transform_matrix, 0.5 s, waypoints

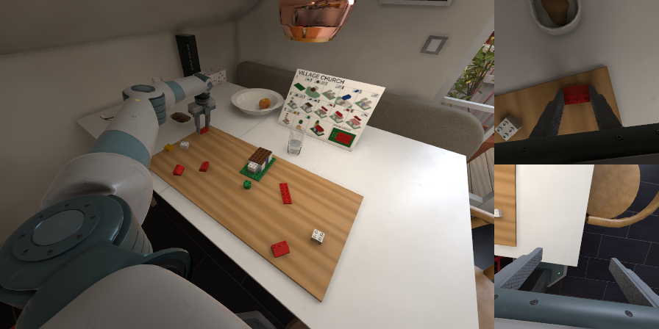R 420 -309 331, 0 0 -100, 0 -100 0, 128. L 644 773 31, 2 23 -97, 99 -11 -1, 47. Base. Head 38 43. Camera 119 52 577, 57 45 -69, 62 -78 0
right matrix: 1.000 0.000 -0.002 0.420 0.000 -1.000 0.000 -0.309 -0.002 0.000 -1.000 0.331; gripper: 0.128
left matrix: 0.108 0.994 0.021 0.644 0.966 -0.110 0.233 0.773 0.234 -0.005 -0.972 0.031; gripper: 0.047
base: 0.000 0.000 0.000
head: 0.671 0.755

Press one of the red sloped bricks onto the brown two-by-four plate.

right matrix: 1.000 0.000 -0.002 0.420 0.000 -1.000 0.000 -0.310 -0.002 0.000 -1.000 0.331
left matrix: 0.108 0.994 0.022 0.640 0.966 -0.110 0.235 0.737 0.236 -0.004 -0.972 0.076; gripper: 0.037
base: -0.001 0.000 0.000
head: 0.656 0.755
